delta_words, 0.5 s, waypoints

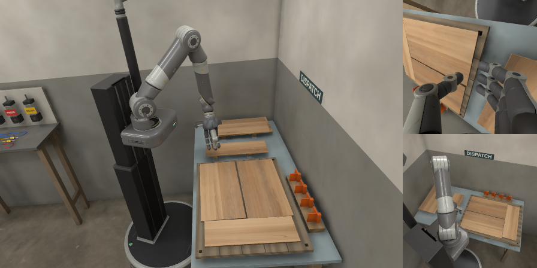R -3 884 1253, 8 89 -45, -15 45 88, 30, tips 0 -27 174, 30 26 177, 0 26 177, -30 26 177. Base. Camera 1041, -5 53 84, 100 9 0

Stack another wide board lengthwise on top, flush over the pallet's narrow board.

R left 23 down 5 away 147 tipnear 6 ccw 29 tipright 3 close 4t500500501i500499501m500498501r500499501 B500500501
